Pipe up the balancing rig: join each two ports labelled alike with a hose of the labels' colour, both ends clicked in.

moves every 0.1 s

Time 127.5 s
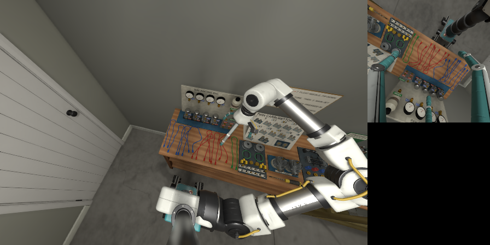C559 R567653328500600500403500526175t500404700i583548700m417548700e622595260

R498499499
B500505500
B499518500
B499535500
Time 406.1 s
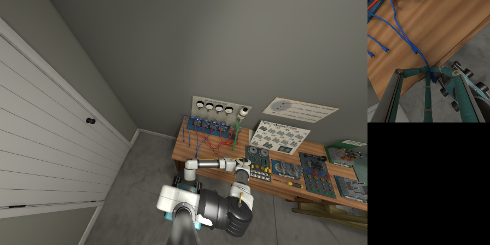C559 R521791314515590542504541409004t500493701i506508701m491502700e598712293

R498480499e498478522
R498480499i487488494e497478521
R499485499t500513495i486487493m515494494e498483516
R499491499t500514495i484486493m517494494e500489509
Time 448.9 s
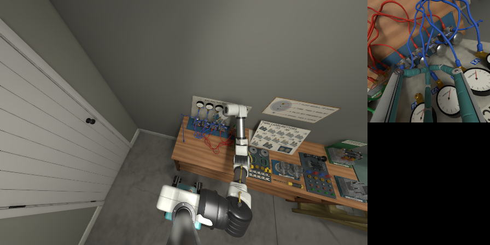C559 R576735403493593536480464591001t500495699i510503700m495500699e595708298

R498502500
R499503501
R500503503
R500503504
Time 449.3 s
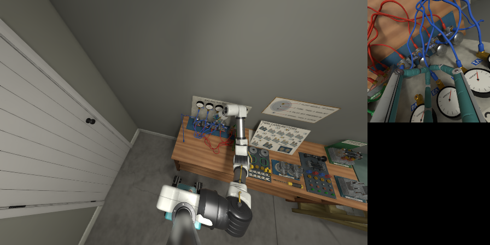C559 R576736404493593535480464591001t500495699i510503700m495500699e595708298

R500502504
R500502504
R500502503
R500502503
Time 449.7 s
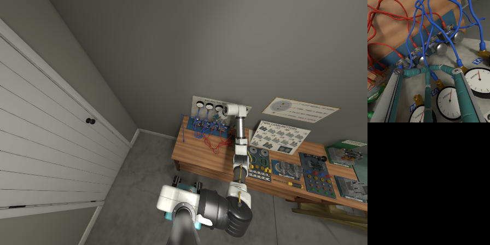C559 R577737405493593536480464591001t500495699i510503700m495500699e595708299

R500502503
R500500503
R500498503
R500495503
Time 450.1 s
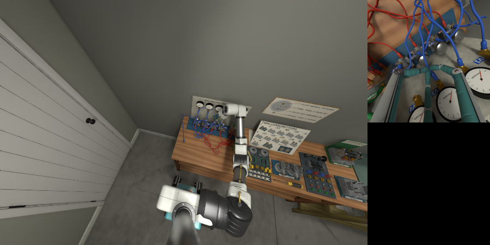C559 R577738406493593535480464591001t500495699i510503700m495500699e595707299

R500493503
R500491503
R500491504
R501491504
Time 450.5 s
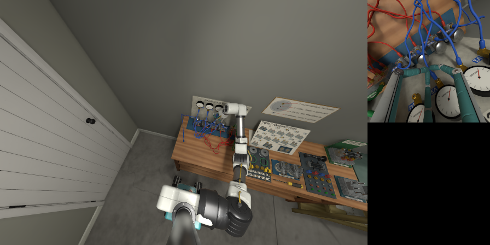C559 R577737407493593535480464591001t500494699i510502700m495499699e595706301

R501493504
hold
hold
hold
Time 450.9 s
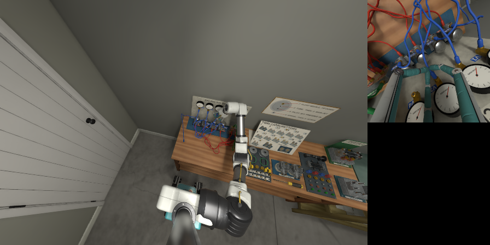C559 R578735408493593535480464591001t500494699i510502700m495499699e595705302

R500497504t500526488i463482480m531486482
R501497506t500527488i462481480m532485482
R502497509i461481479
R502497512m533485481
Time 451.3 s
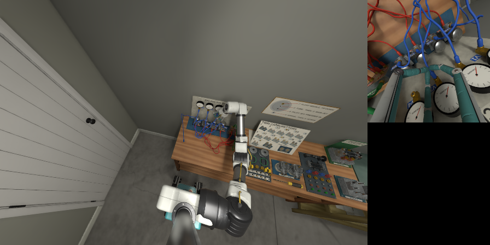C559 R578735409493594535480465591001t500494699i510502700m495499699e594704303

R502497515t500527487
R502496517
R502496517
R501496514
